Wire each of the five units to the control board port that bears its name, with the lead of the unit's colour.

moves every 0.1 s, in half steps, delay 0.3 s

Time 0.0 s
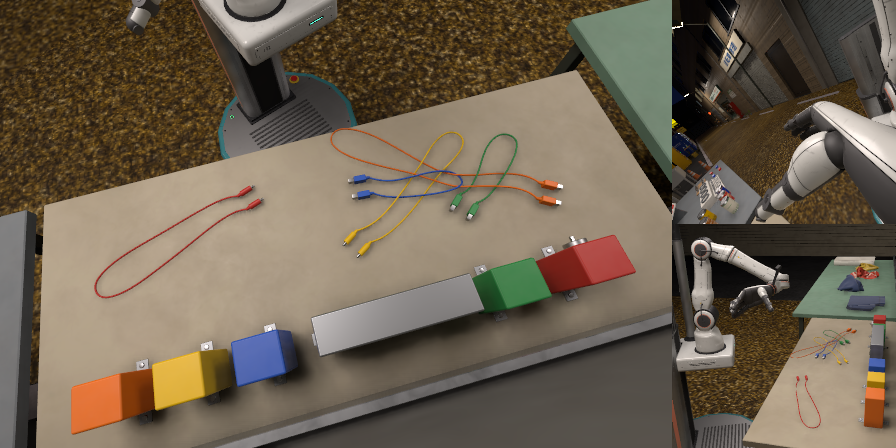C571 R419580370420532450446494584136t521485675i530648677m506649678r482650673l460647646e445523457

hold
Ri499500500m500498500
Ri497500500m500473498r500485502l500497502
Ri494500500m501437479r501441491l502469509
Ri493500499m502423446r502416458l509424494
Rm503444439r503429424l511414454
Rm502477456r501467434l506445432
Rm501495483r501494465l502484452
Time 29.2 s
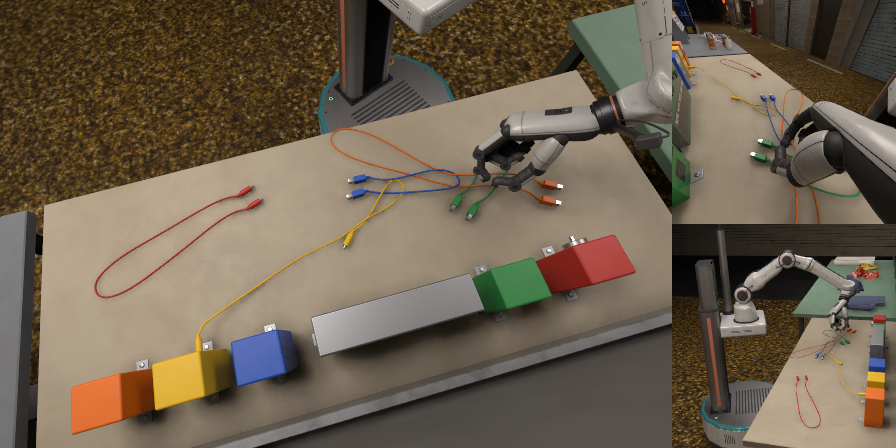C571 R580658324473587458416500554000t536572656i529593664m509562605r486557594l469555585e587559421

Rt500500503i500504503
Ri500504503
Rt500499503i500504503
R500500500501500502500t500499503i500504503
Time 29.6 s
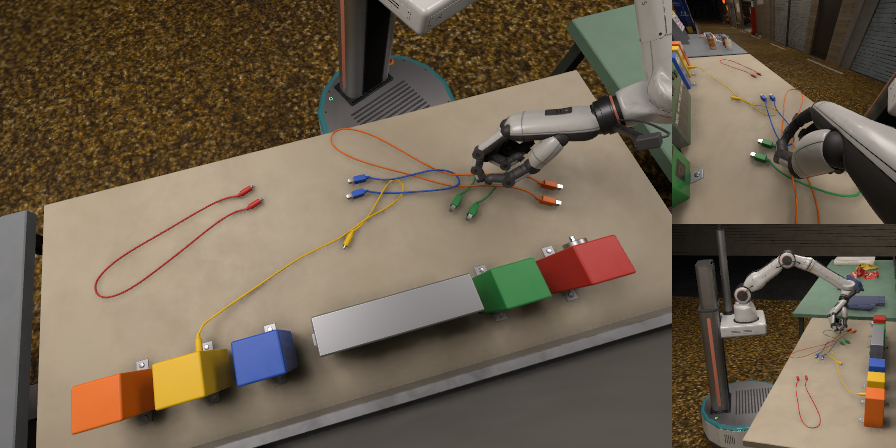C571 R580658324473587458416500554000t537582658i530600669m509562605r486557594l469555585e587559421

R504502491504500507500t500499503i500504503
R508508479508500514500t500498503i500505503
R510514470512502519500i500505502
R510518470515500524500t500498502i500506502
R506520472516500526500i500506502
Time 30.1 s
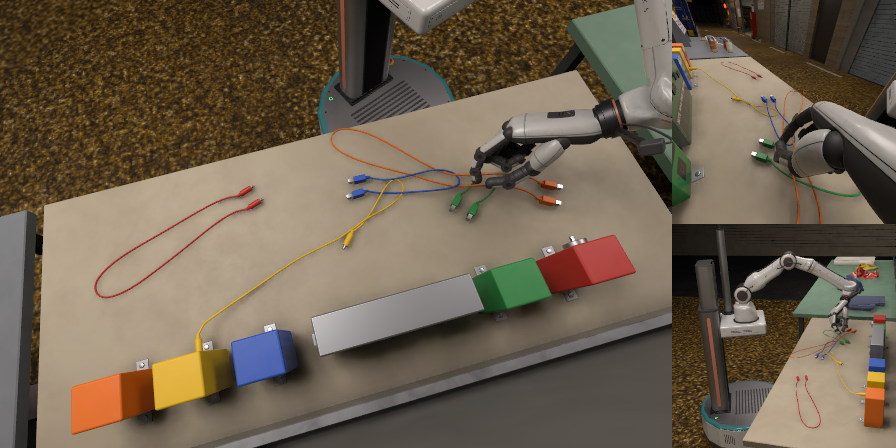C571 R581659322469587461416494554000t537580663i530607674m509562605r486557594l469555585e590565417

R505522474513500525500t499498503i500505502
R500530477510500520500t499496504i500505502
R495538480506500513500t499495504
R492536486
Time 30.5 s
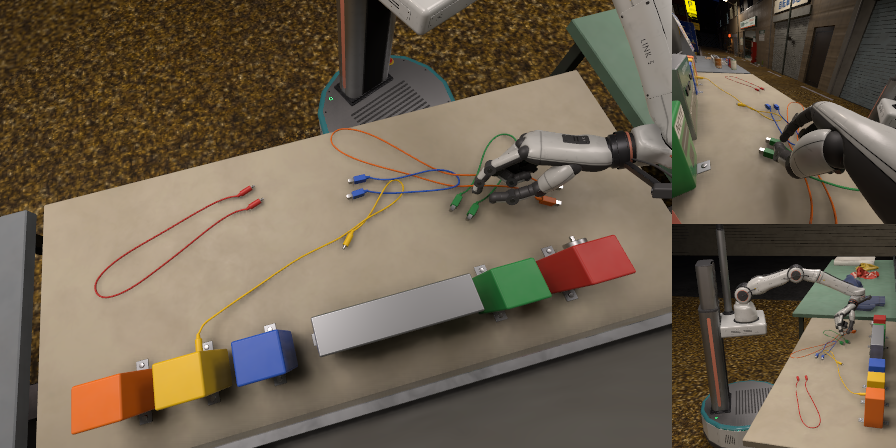C571 R582662317455584471419475552000t537578665i530614677m509562605r486557594l469555585e594582411

R494528494
R496516498498498501500
R500510500
Rt500499501
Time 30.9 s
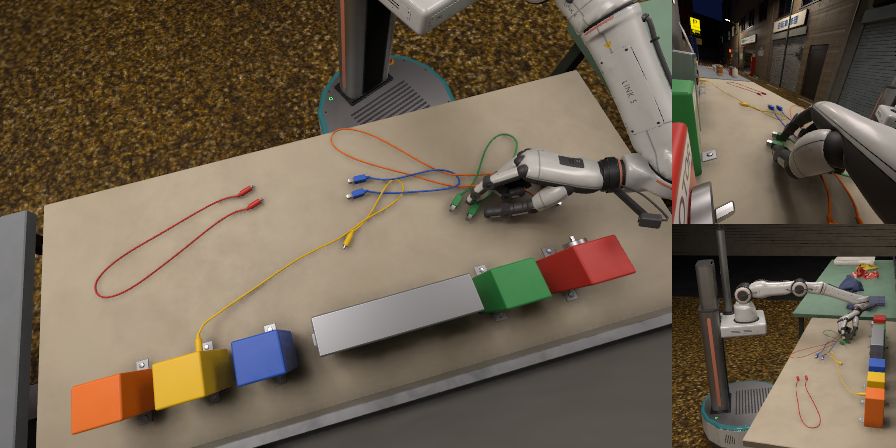C571 R581670313448582475421466551000t536574669i530618678m509562605r486557594l469555585e596604406

R498502501t499497502
Rt498494504
Rt499492505
Rt499489505
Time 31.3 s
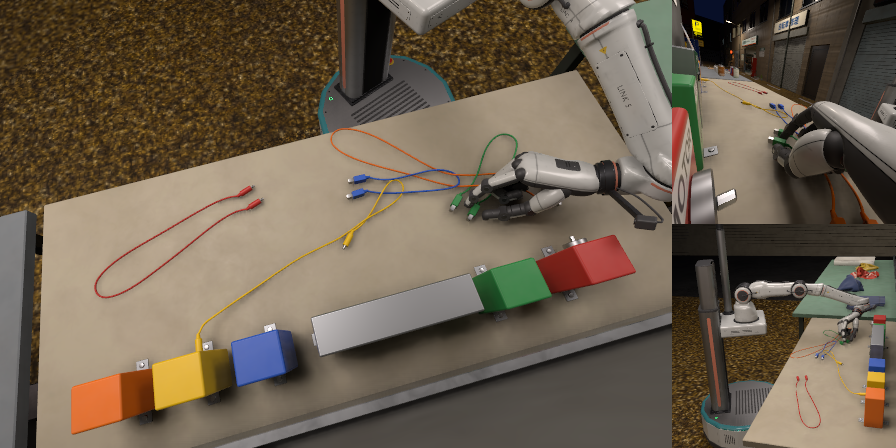C571 R581671313448581474421466551000t537576668i530618678m509562605r486557594l469555585e596607406

Rt500490504i500495500
Rt507495502i501487501
Rt508503497i503492502
Rt503507495i502492502
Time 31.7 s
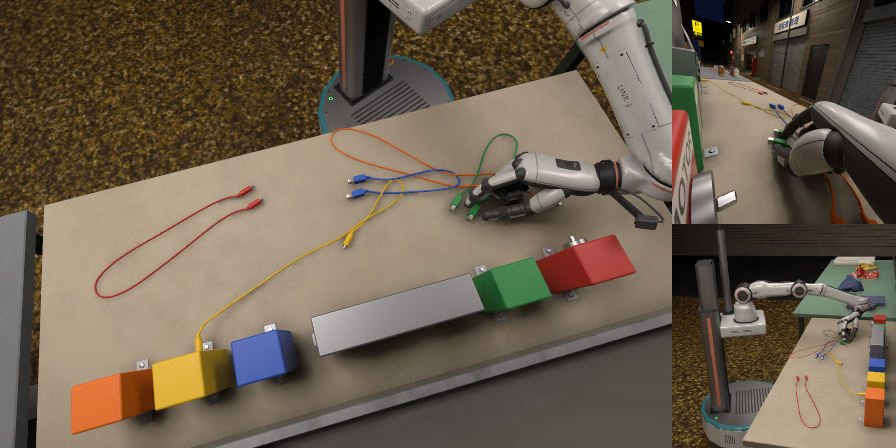C571 R581671313448581474421466551000t537575669i530618678m509562605r486557594l469555585e596607406

Rt498512491i500492501
Rt493504498i499492501
R499498503t490501500i500492501
Rt491498503i500491501
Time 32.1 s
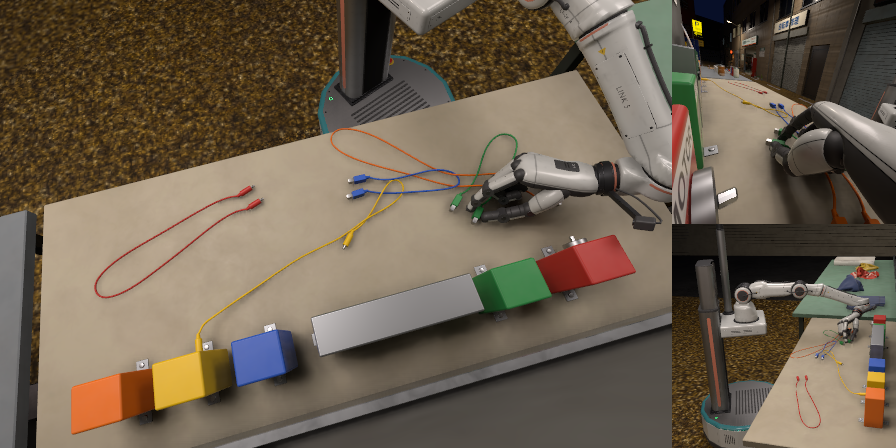C571 R581672313448581474421466551000t543580665i532607681m509562605r486557594l469555585e596607406

Rt494498503i501491501
Rt499499502i500488500
Rt499500501i500488499
Rt499500501
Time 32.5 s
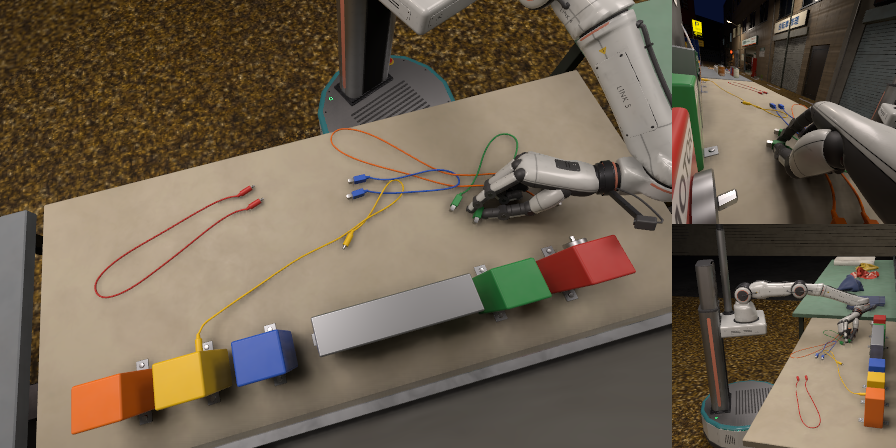C571 R581671313448581474421466551000t535577668i533606683m509562605r486557594l469555585e596607406

hold
hold
R495498515t502504496
R490490530t504505494
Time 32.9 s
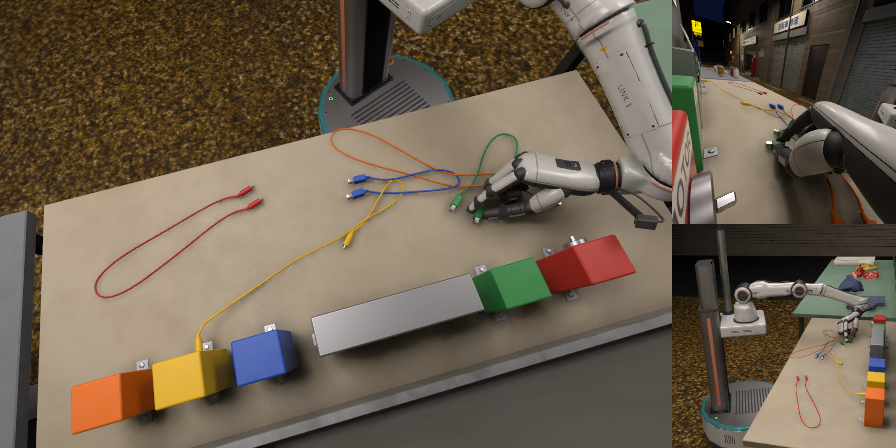C571 R581671313448581474421466551000t535576669i533604683m509562605r486557594l469555585e596607406

R486478539t501507493
R488458545t501510492
R487444551500498496500t500512494
R492450533499492487500t500513496
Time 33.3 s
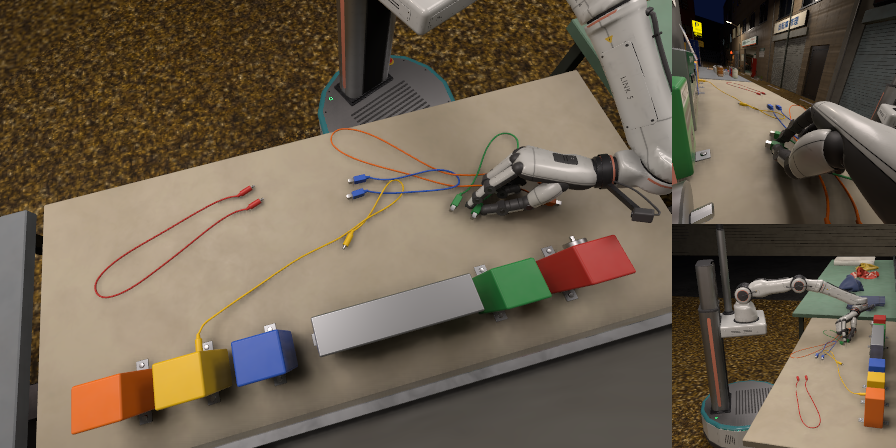C571 R579669318448581473421466551000t538575667i533602683m509562605r486557594l469555585e596593408

R497466507499486475500
R500476493498482471500
R501480490497482469500
R500484493495482470500
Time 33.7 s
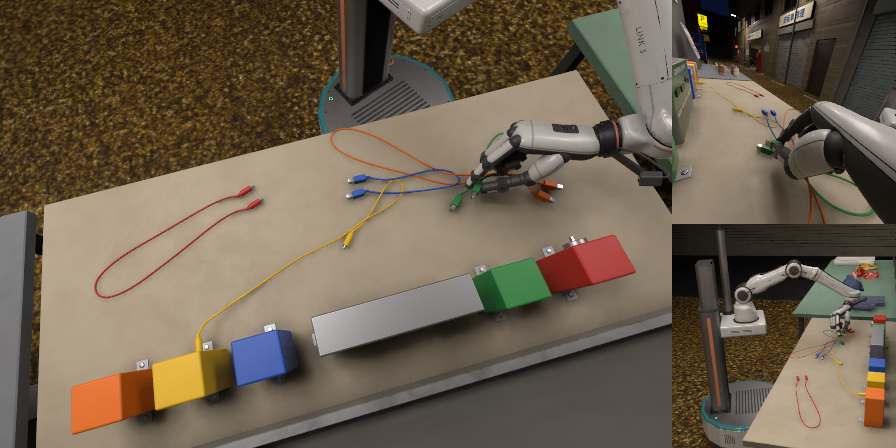C571 R578661324459585469415475546000t539578667i533605683m509562605r486557594l469555585e592570415

R499486494495480470500
R499488494497480469500
R497488495497482469500
R496488493495480470500
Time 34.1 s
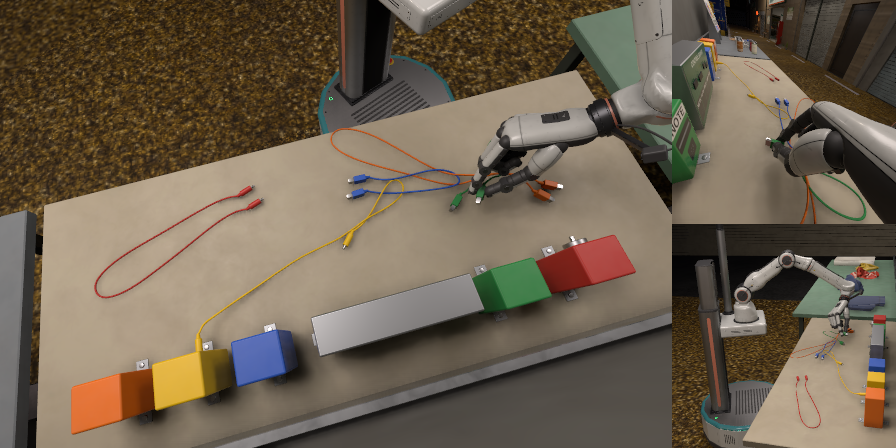C571 R580658321484591461406497533000t539578667i533605683m509562605r486557594l469555585e585555423

R494488494495480470500
R494490494495480470500
R494492494495480470500
R493494493497480469500
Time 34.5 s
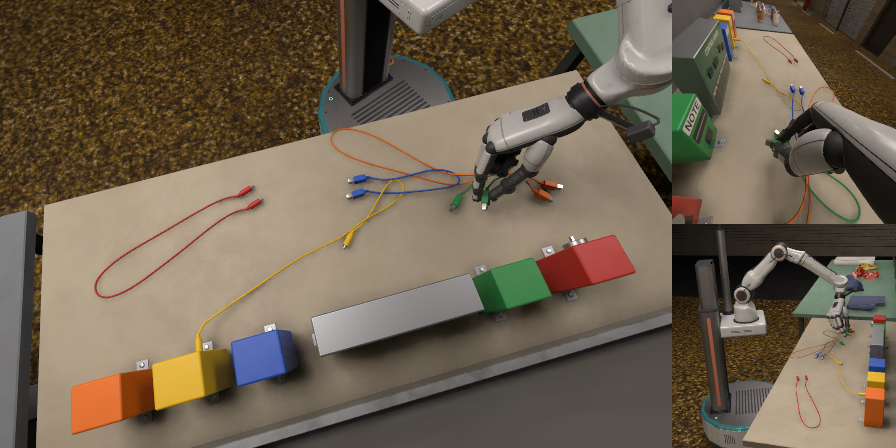C571 R581656319511590458404520518000t539578667i533605683m509562605r486557594l469555585e576545430

R493494493497480469500
R494496490495480470500
R494498490495480470500
R494500490495480470500
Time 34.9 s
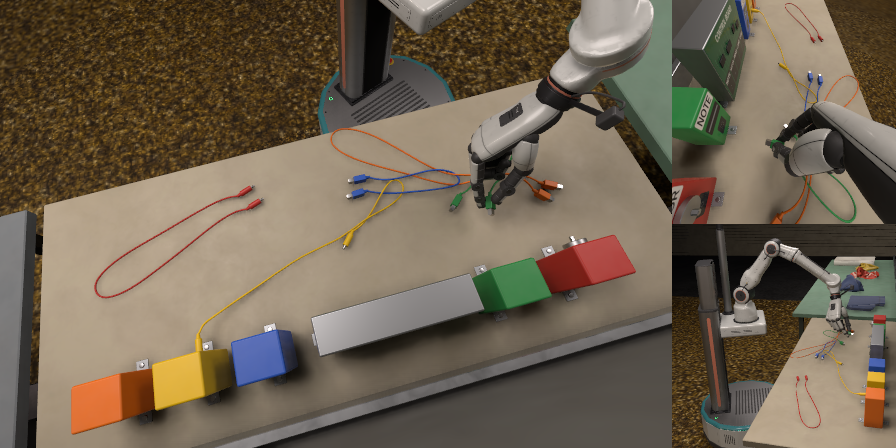C571 R581655317537583459409542503000t539578667i533605683m509562605r486557594l469555585e568539435

R493502488495480470500
R492508491495482473500
R492514495495484477500
R494520499498490485500
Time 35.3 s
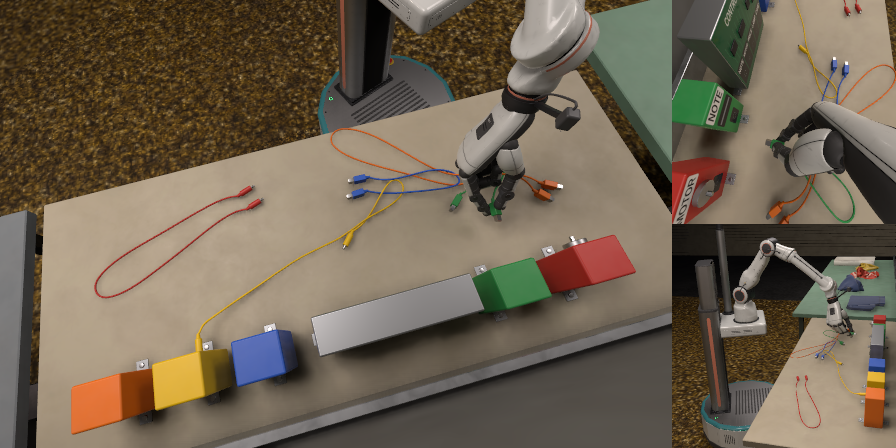C571 R582654314560571463421561489000t539578667i533605683m509562605r486557594l469555585e561538435

R497528502499494491500
R499526503
R499518503
hold
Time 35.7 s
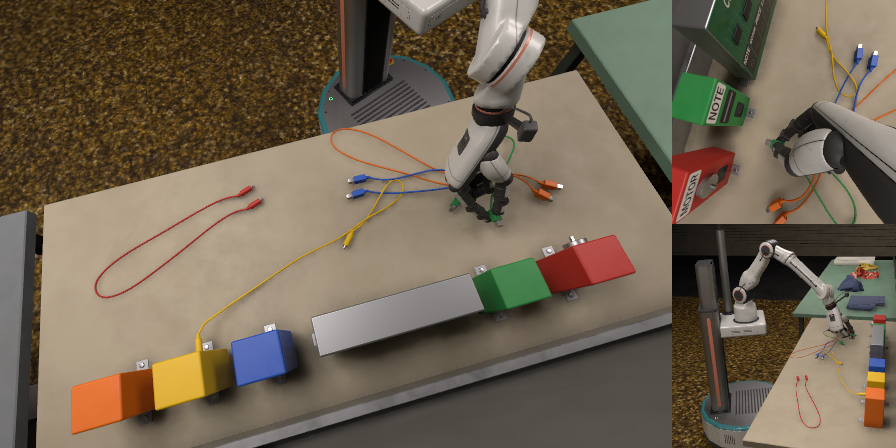C571 R581659313571562467431570482000t539578667i533605683m509562605r486557594l469555585e557541432

R500502504t498500499
Rt496500498
Rt496500498
Rt500503497
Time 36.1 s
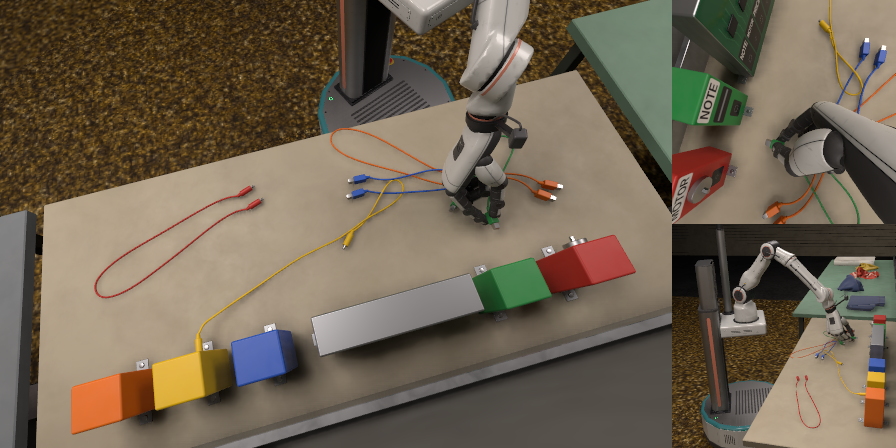C571 R581661313571562467431570481000t538577668i534605683m509562605r486557594l469555585e557541431

Rt500508497
Rt500512496
R501496502
hold
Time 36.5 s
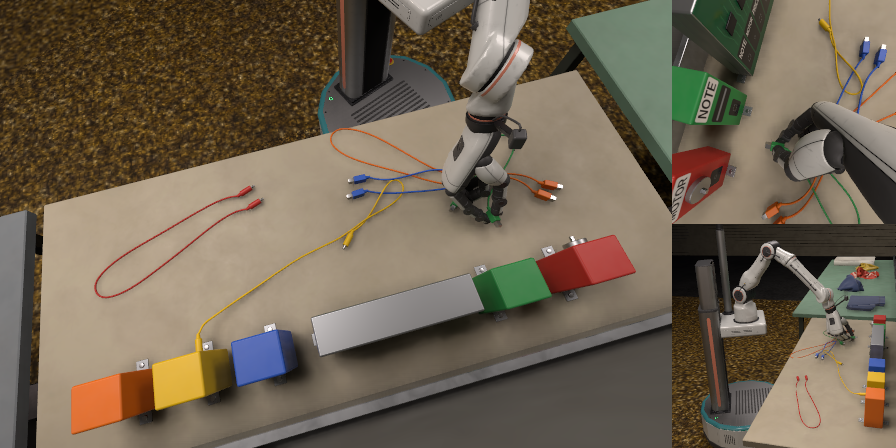C571 R581661313571562467431570482000t536573668i533601683m509562605r486557594l469555585e557542431

Rt501505497
Rt502507495
Rt500508495
Rt500510495
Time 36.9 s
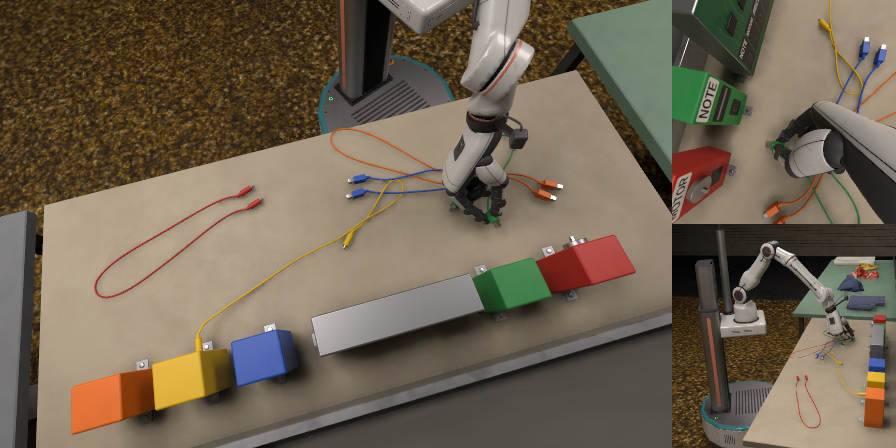C571 R581661313571562467431570482000t536575669i533603683m509562605r486557594l469555585e557541431

Rt500511495
Rt501505498i501517500
Rt500499500i497510499
Rt499494503i495509499
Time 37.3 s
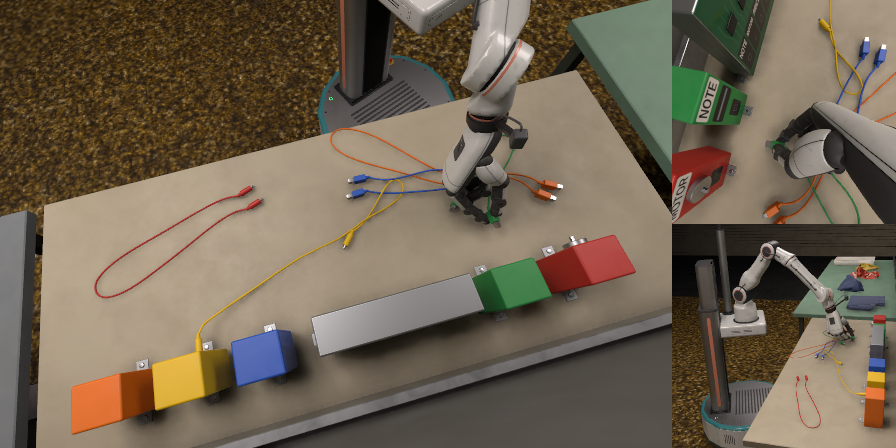C571 R581661313571562467431570482000t537576668i533603683m509562605r486557594l469555585e557541431

Rt499489505i494509498
Rt502493504i495512499
Rt503499500i499517499
Ri504519500
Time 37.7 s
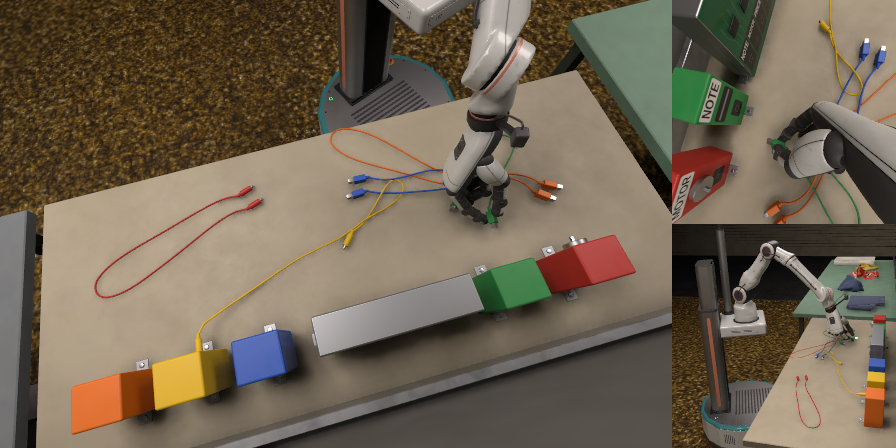C571 R581660313571562467431570481000t536571671i529608682m509562605r486557594l469555585e557541431

Ri509519500
Rt500501499i509519499
Ri510518499
Ri506519499
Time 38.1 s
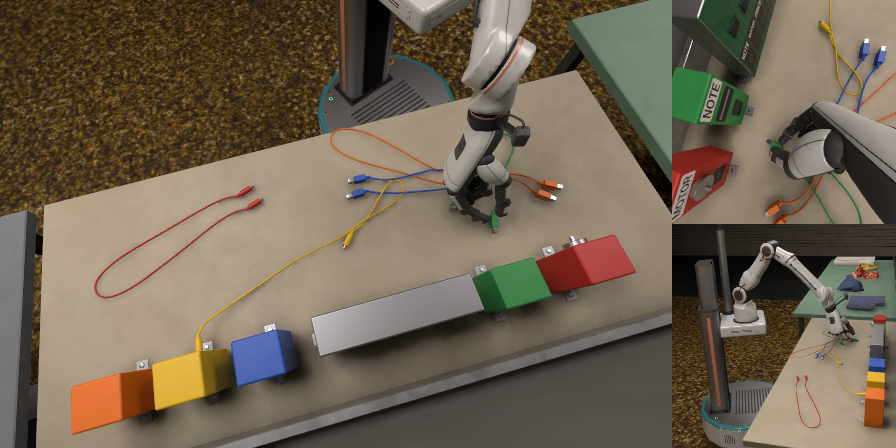C571 R581660313571562467431569481000t539570671i531612682m509562605r486557594l469555585e557541431

Ri501519498
Ri494520498
R496508500i494520498
R484508501i493517498
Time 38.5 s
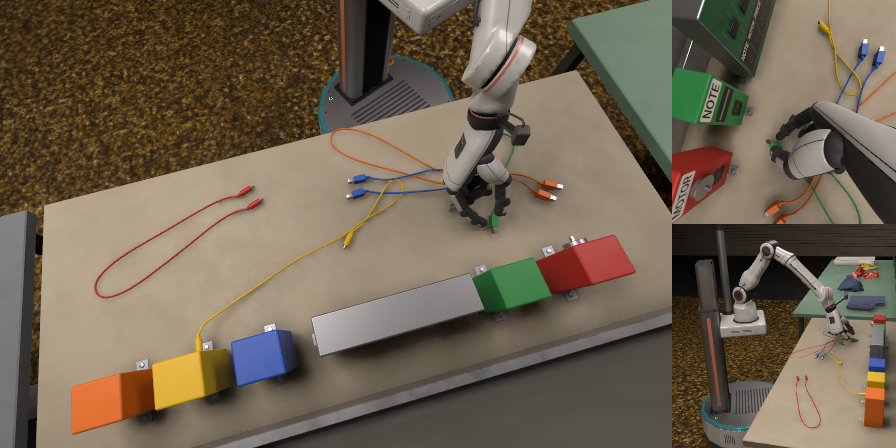C571 R581660313571562467431569481000t539571670i539616682m509562605r486557594l469555585e557541431

R472504501i493516498
R466492498i493516498
R467480497i496513499
R476472499i501507500
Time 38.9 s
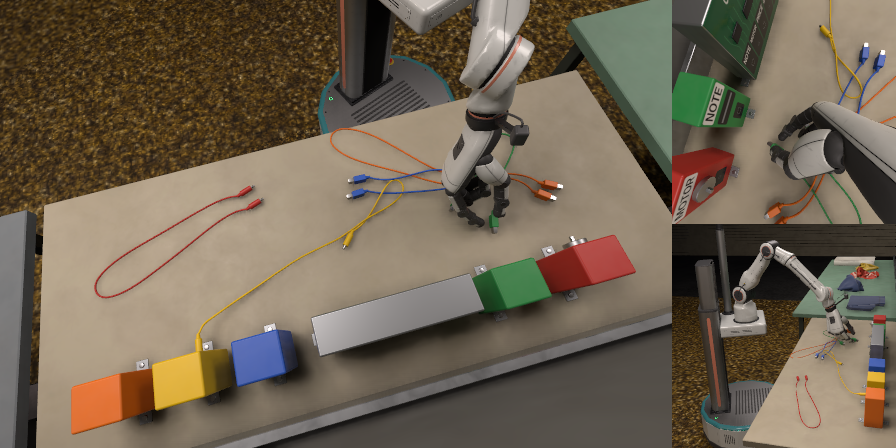C571 R579659312571562466430569480000t539571670i532618681m509562605r486557594l469555585e557541431

R487468498i508498501
R493470500t499499501i505495501
R496480500t498498501i501499499
Rt497498501i497503498
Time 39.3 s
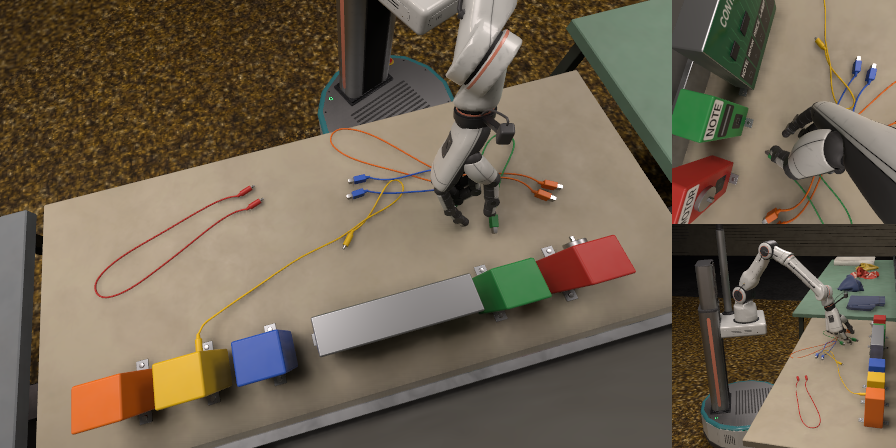C571 R573654311571562467431570481004t539571670i528630680m509562605r486557594l469555585e555540432

Rt498499501
Ri499500498
R499498503i499497499
R500498504499502503500t493473503i491498499
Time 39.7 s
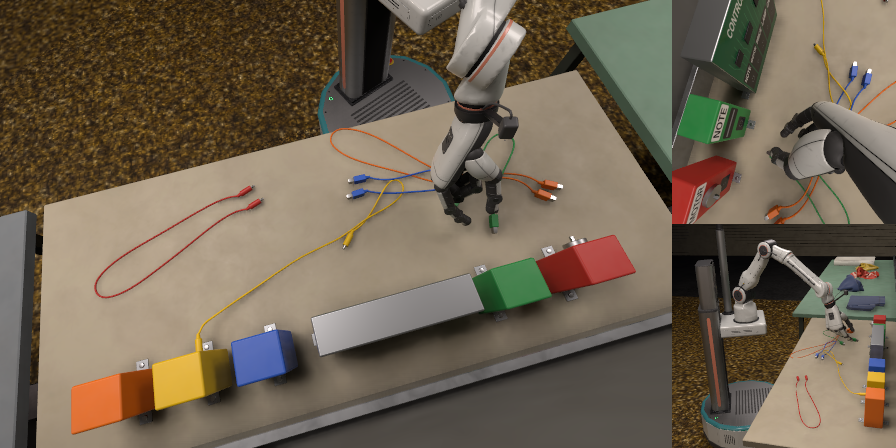C571 R573651311571562467431570482006t536569671i531629679m509562605r486557594l469555585e554539433

R507494507497504511500t488464496i491494500
R514490510496508517500t488469485i493489500
R518488515496510524500t493484481i498487500
R522488517495512529500i500489495
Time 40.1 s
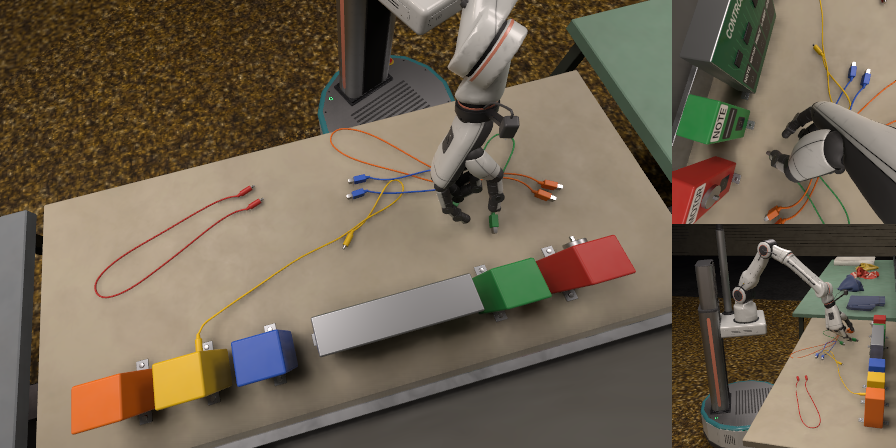C571 R573651311570563466429568482017t533556674i525627678m509562605r486557594l469555585e554539434

R527488516494514532500t500503495i501488485
R527494516494514532500t501508499i502488479
R526502515496514531500i502490484
R523508514496514531500i502490493
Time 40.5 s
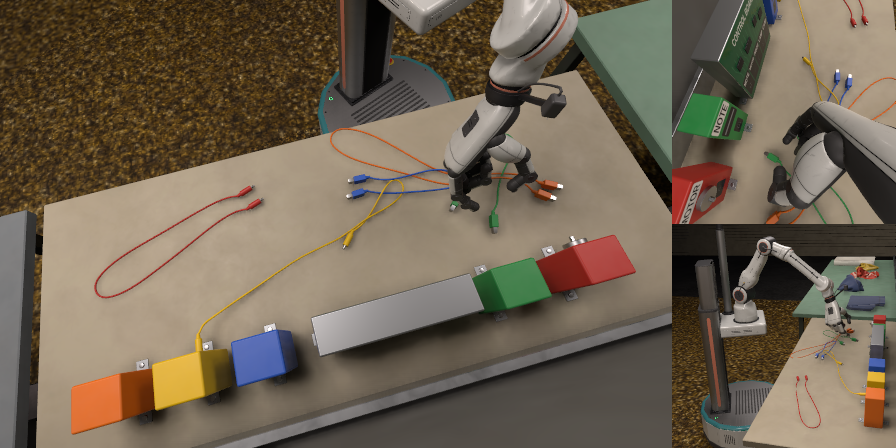C571 R577649314552575458415551487030t524533655i522608672m509562605r486557594l469555585e562536439

R522514512497514533500t498492504i500501501
R519518512498512532500t499501498i501493497m500500497r500500497l501501498
R518520510498512532500t499495499i500496499m500500501r500499500l501500500
R518518510497514530500t501503498m500500501r500500501
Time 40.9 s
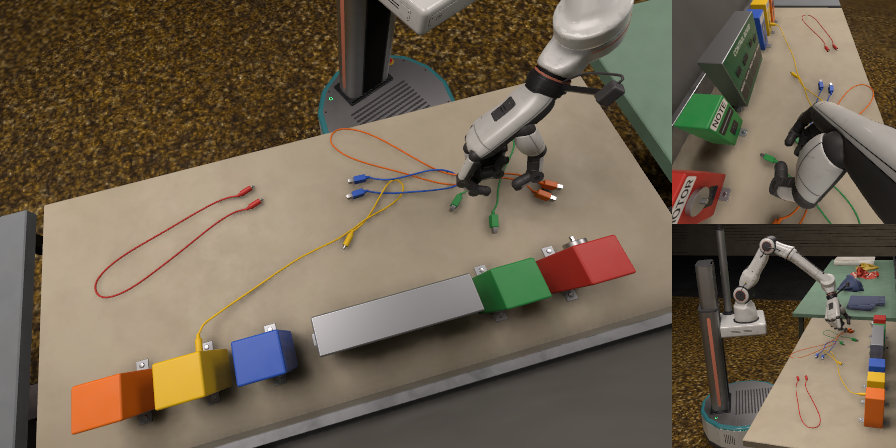C571 R581652317528583452405530495019t524539655i524596657m509562605r486557594l469555585e570537439

R516516511500512526500t501505499i500497500m500500501r500500501
R512512509499510522500t502517495i502487495m500500496r500501497l500501497
R508510505501508516500t500502500i500499500m500500501r499500500l500501500
R505508504501504509500t501503500i501495499m500501500r500500499l500500499
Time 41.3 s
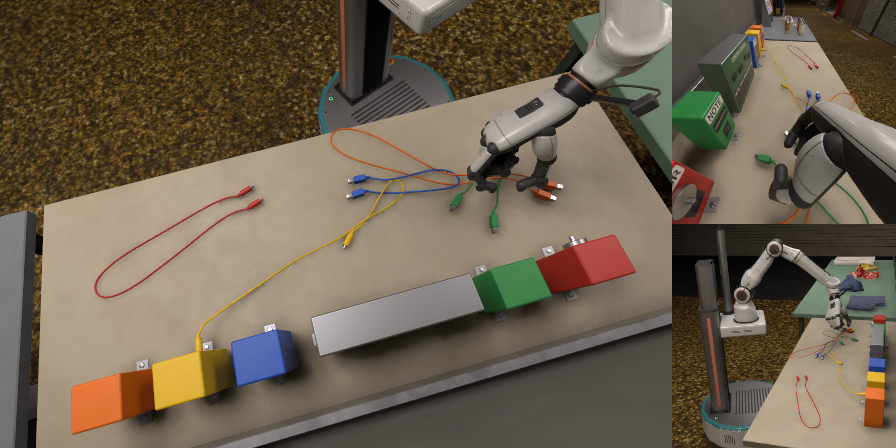C571 R583656319506586450400508503017t524539654i524593656m509561605r486557594l470555585e579543433

R502504503500502504500t500493503i499506503m500501503r500500502l500499502
R499498503
hold
hold
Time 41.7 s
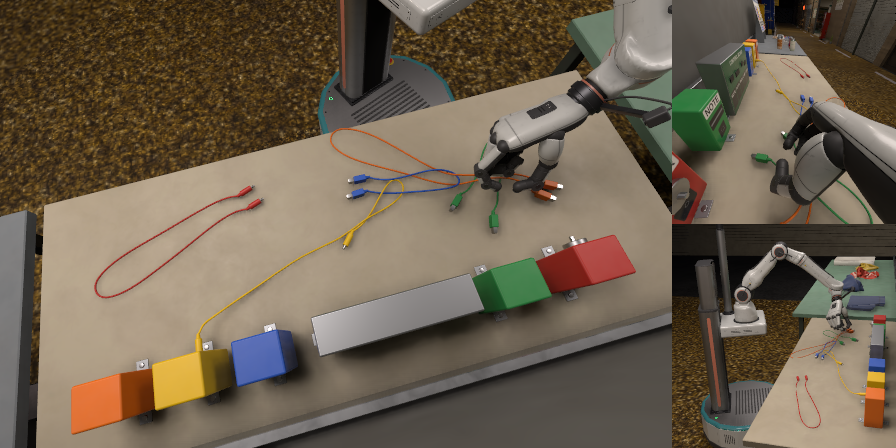C571 R584658319497587450400500507008t525545653i525588655m509562604r486557593l470556584e582546431

hold
hold
R498500501
hold
R498500501
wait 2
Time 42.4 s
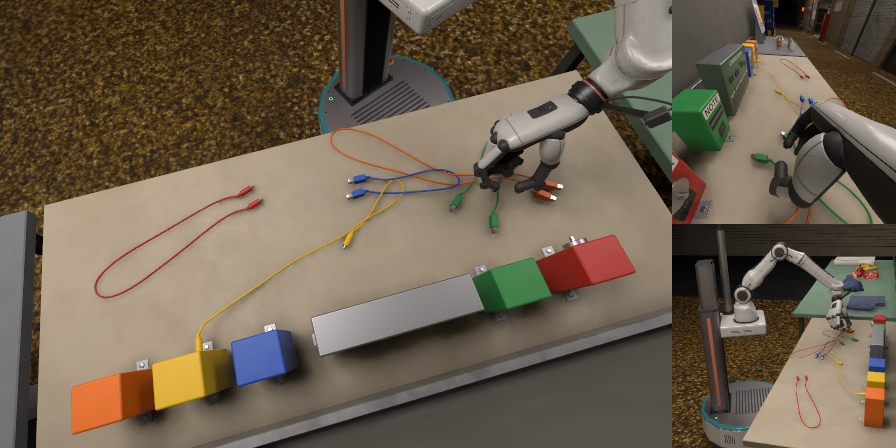C571 R584658319496587450400500507014t525541654i525592656m509562605r486557594l469555585e583547430

R496508490500496500500
R491520477500492500500
R488532465500488500500
R486538459499484498500
R492538465499488498500
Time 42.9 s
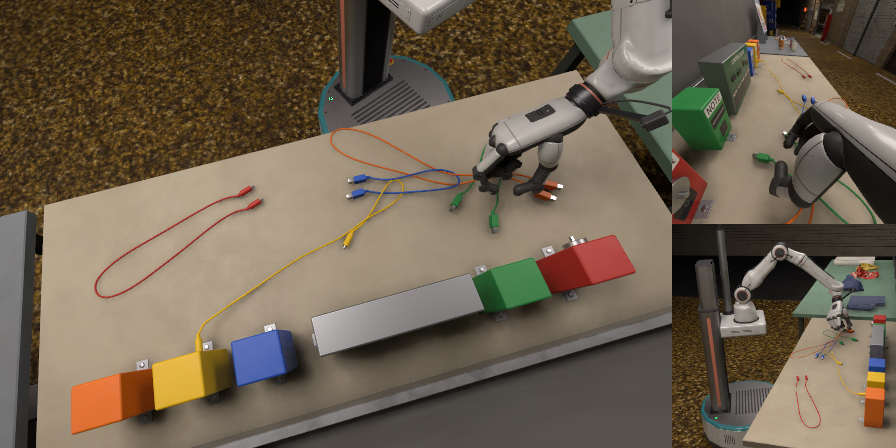C571 R583661317498587450400500504014t525541654i525592656m509562605r486557594l469555585e583548429

R497534472498492501500
R499528484498496501500
R499522494
R501512497
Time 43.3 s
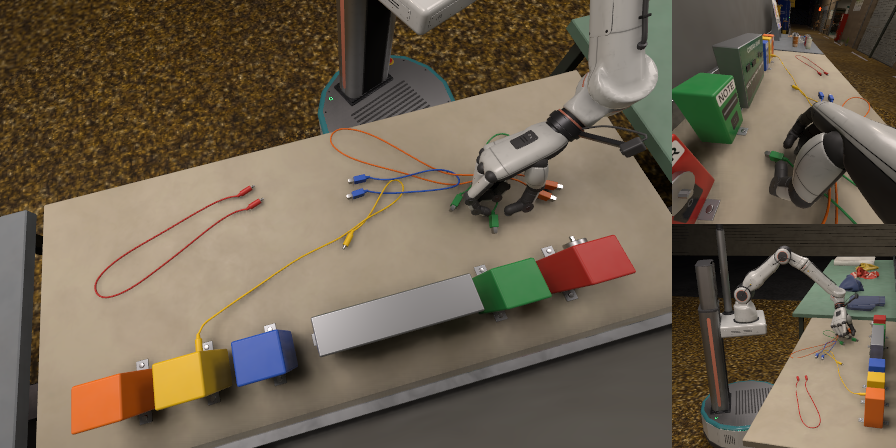C571 R582668309502587450400500496014t525541654i525592656m509562605r486557594l469555585e582552424

R500508500
hold
hold
R507498500t499500501
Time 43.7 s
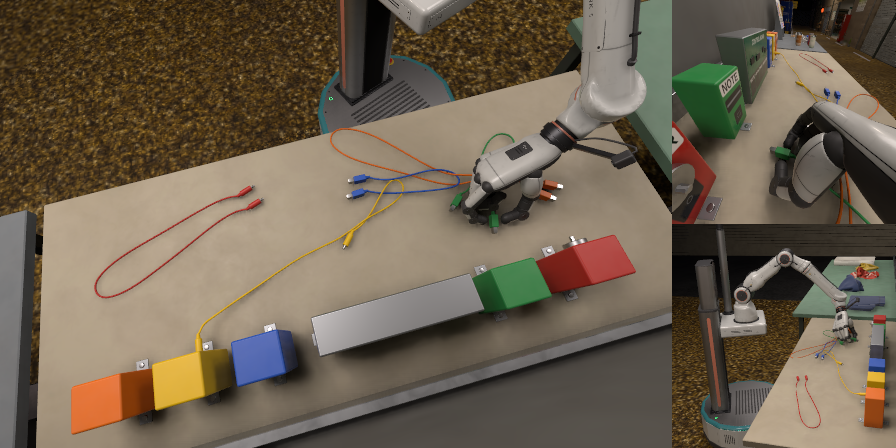C571 R582673307502587450400500495014t525542654i525591656m509562605r486557594l469555585e583556421

R513492499
R519486500
R520482502
R518484503
R518488503
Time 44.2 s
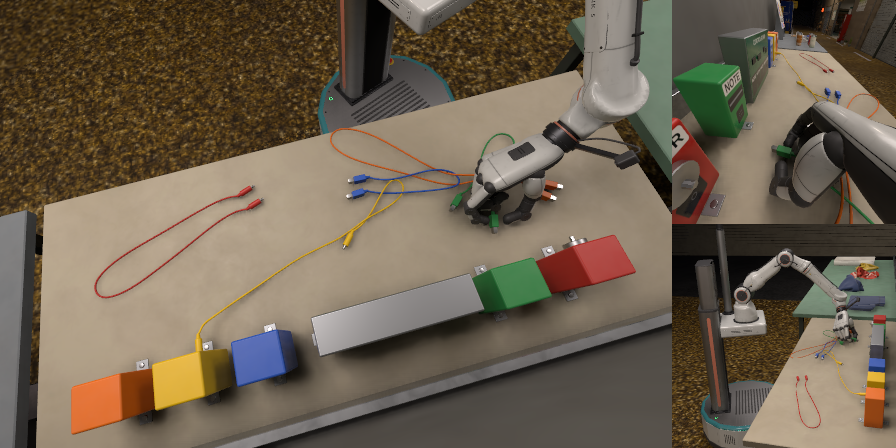C571 R584672307502587450400500495014t524541655i525592656m509562605r486557594l469555585e584556421

R518494503
R518496503
R518498503
R515498502
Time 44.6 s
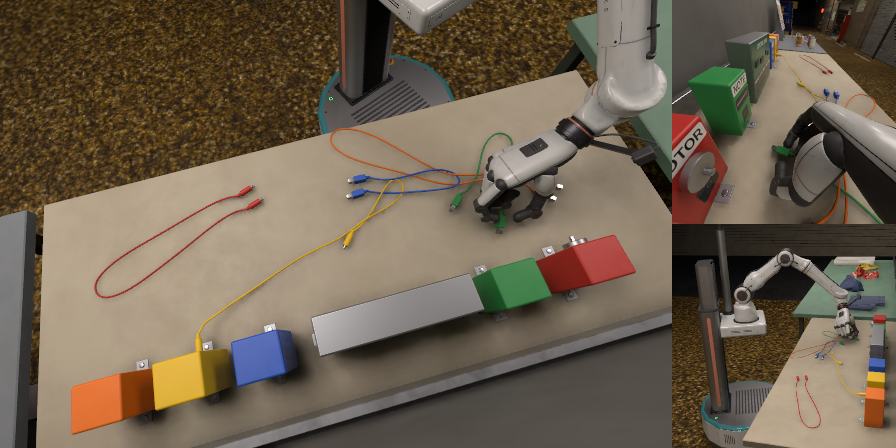C571 R588669307502587450400500495014t524541655i525592656m509562605r486557594l469555585e585556422

R503494501
R491492501
R479494501
R472498501
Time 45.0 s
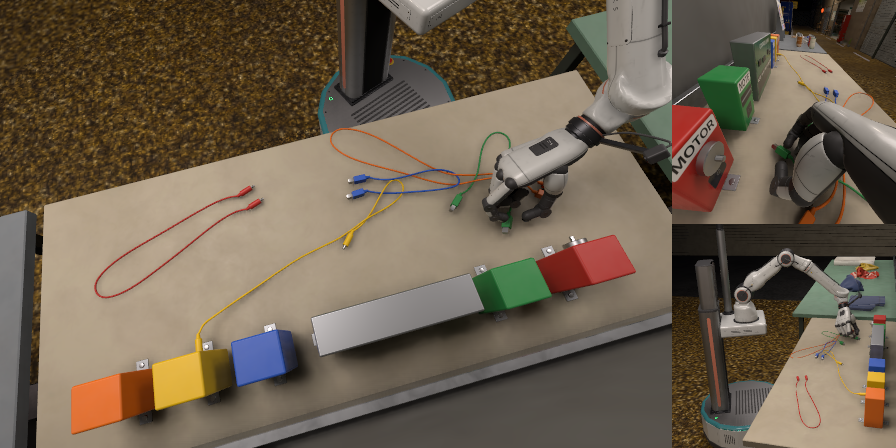C571 R592669307502587450400500495014t524541655i525592656m509562605r486557594l469555585e587557422

R474500500
R484502501
R491502501
hold
